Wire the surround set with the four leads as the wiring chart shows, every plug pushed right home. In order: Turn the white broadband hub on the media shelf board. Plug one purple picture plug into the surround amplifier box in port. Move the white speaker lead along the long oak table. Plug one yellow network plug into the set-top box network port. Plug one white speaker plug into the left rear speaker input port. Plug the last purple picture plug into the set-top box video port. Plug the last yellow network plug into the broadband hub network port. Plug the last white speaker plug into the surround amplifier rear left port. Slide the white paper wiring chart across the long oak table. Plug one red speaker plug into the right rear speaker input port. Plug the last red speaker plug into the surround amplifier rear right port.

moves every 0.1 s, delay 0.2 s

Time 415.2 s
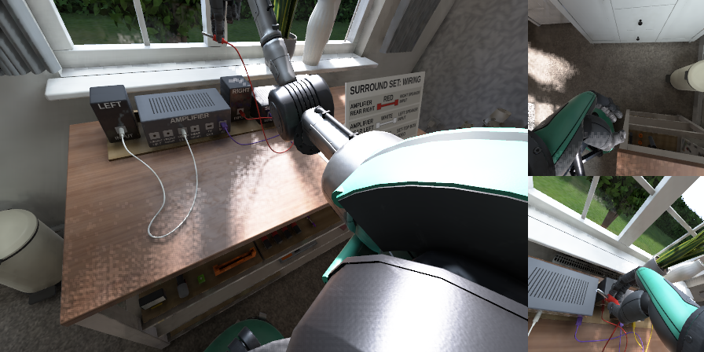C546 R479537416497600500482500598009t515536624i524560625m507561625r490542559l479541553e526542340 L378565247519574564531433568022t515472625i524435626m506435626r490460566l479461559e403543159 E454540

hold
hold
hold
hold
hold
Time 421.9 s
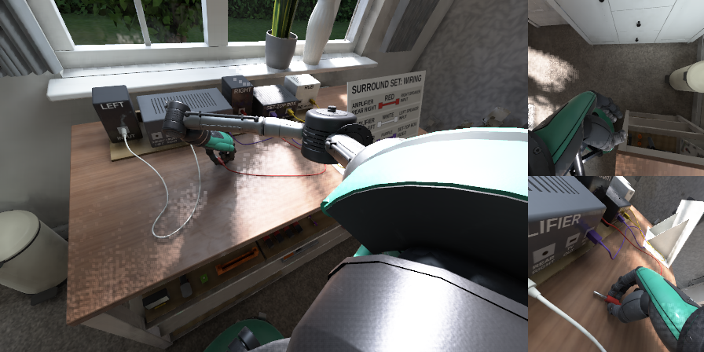C546 R483614378502600505582495558010t515534624i524559626m506561625r490540566l479539559e541554340 L378565247518574564531433568022t515472625i524435626m506435626r490460566l479461559e402543159 E454540

R501494500r500500497l500500497
R501487500
R500482501r500500497l500501498
R500483500
R500489500
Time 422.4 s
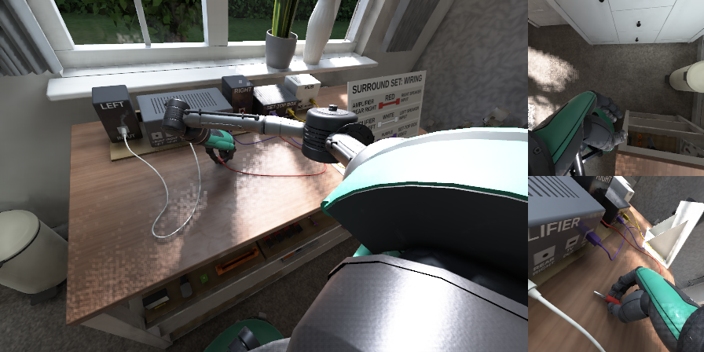C547 R483611378503600505582495558009t515535624i524559626m506561626r490540561l479539555e542553340 L378565247518574564531434568022t515472625i524435626m506435626r490460566l479461559e402543159 E454540

Ri499495498r500501498l500501498
hold
hold
hold
R499498498499501502500
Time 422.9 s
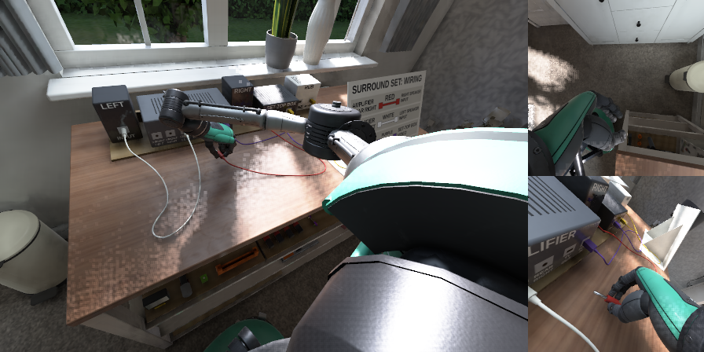C547 R483607378503600505582495558009t515535624i524558626m506561626r490541558l478541552e542552340 L378565247518574564531433568022t515472625i524435626m506435626r490460566l479461559e402543159 E454540

R499497497498502504500
R499495496496504507500
R498494495493505509500e509495501
R497492495492506512500
R497491494492506513500
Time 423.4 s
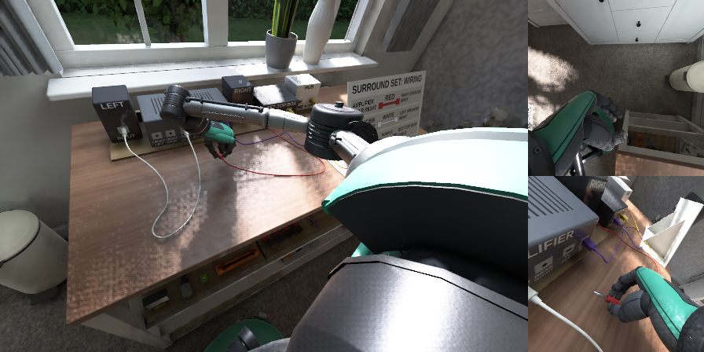C547 R482606377497600502583501555009t515535624i523558626m506560626r490541557l478541552e544552340 L378565247518574564531433568022t515472625i524435626m506435626r490460566l479461559e402543159 E454540

R497492493492506513500
R496492493492506512500
R497493493492506512500
R498493494492506511500
R499495496494504508500
